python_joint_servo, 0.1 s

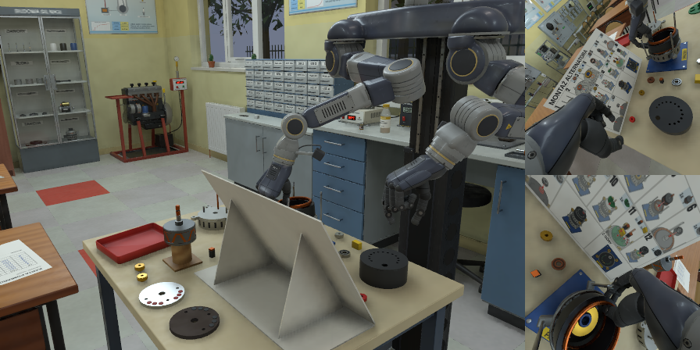R joints -70 80 114 98 -69 -50 -47, 429 -106 931, -32 -20 -93, 93 10 -35, 8, tips 18 35 124, 26 59 126, 9 58 125, -10 43 55, -22 42 51. L joints 90 61 -92 111 79 -65 -28, 405 271 1020, 0 0 -100, -71 71 0, 18, tips 16 -24 124, 15 -70 126, 7 -44 74, -10 -40 66, -21 -39 59. Torso joints 698. Base. Camera 1115 777 1360, -56 -78 -28, -81 59 -3
right.servo_j([-1.223, 1.392, 1.993, 1.707, -1.211, -0.869, -0.814])
right.gripper.move(0.008)
right.move_thumb(0.018, 0.035, 0.124)
right.move_index(0.026, 0.059, 0.126)
right.move_middle(0.009, 0.058, 0.125)
right.move_ring(-0.010, 0.043, 0.055)
right.move_little(-0.022, 0.042, 0.051)
left.servo_j([1.574, 1.070, -1.601, 1.940, 1.376, -1.139, -0.491])
left.gripper.move(0.018)
left.move_thumb(0.016, -0.024, 0.124)
left.move_index(0.015, -0.070, 0.126)
left.move_middle(0.007, -0.044, 0.074)
left.move_ring(-0.010, -0.040, 0.066)
left.move_little(-0.021, -0.039, 0.059)
torso.move(0.698)
base.move(0.000, 0.000, 0.000)

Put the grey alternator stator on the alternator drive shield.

right.servo_j([-1.216, 1.396, 1.991, 1.705, -1.219, -0.882, -0.816])
right.gripper.move(0.000)
right.move_thumb(0.015, 0.067, 0.108)
right.move_index(0.020, 0.041, 0.118)
right.move_middle(0.006, 0.043, 0.117)
right.move_ring(-0.011, 0.042, 0.055)
left.servo_j([1.576, 1.069, -1.602, 1.941, 1.376, -1.139, -0.491])
left.move_middle(0.006, -0.044, 0.073)
left.move_ring(-0.010, -0.040, 0.065)
left.move_little(-0.021, -0.038, 0.059)
